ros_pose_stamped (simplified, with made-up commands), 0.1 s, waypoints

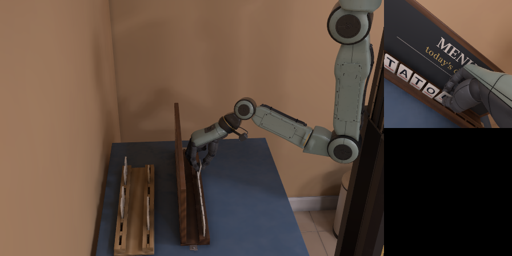R 495 -101 81, 14 1 -99, 99 -1 14, 1, tips 19 48 148, 30 68 149, 8 69 149, -14 52 67. Camera 616 1314 1060, -6 -86 -50, -100 6 0
pose: {position: {x: 0.4951, y: -0.1014, z: 0.0809}, orientation: {x: 0.708, y: 0.703, z: 0.054, w: 0.044}}
gripper: {position: 0.0013}
thumb: {thumb_x: 0.0190, thumb_y: 0.0478, thumb_z: 0.1484}
index: {index_x: 0.0301, index_y: 0.0677, index_z: 0.1491}
middle: {middle_x: 0.0081, middle_y: 0.0688, middle_z: 0.1489}
ring: {ring_x: -0.0138, ring_y: 0.0520, ring_z: 0.0675}

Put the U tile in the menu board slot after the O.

pose: {position: {x: 0.4951, y: -0.1014, z: 0.0769}, orientation: {x: 0.704, y: 0.706, z: 0.047, w: 0.050}}
gripper: {position: 0.0000}
thumb: {thumb_x: 0.0203, thumb_y: 0.0546, thumb_z: 0.1455}
index: {index_x: 0.0294, index_y: 0.0636, index_z: 0.1476}
middle: {middle_x: 0.0079, middle_y: 0.0660, middle_z: 0.1474}
ring: {ring_x: -0.0139, ring_y: 0.0511, ring_z: 0.0679}
